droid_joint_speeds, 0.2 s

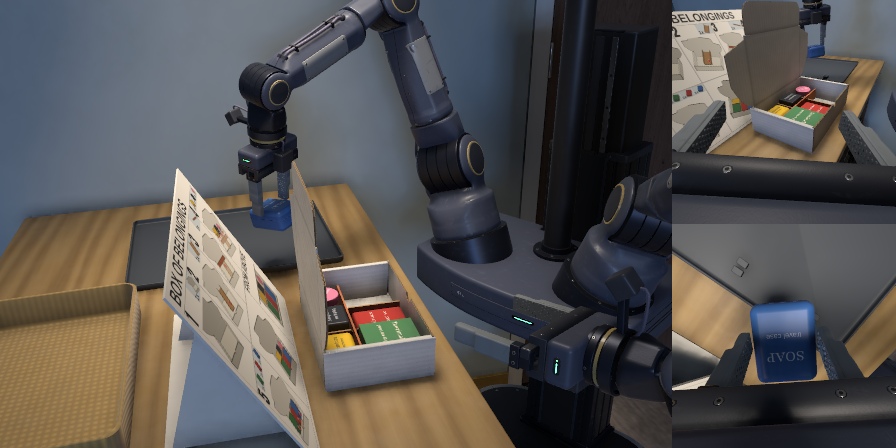R joints -13 13 -21 96 -26 74 -101, 413 -343 145, -7 -16 -98, -98 -19 10, 62. L joints 34 40 13 79 51 94 49, 509 220 173, 3 -100 -7, -99 -2 -13, 110. Torso joints 388. Base. Camera 1075 589 586, -61 -69 -40, -74 67 -4

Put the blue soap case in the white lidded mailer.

[-0.40, -0.32, 0.33, 0.60, -0.16, -0.16, 0.12, 0.52, 0.00, 0.00, 0.00, 0.00, 0.00, 0.00, 0.00, 0.00, 0.000, 0.000, 0.000, 0.00]
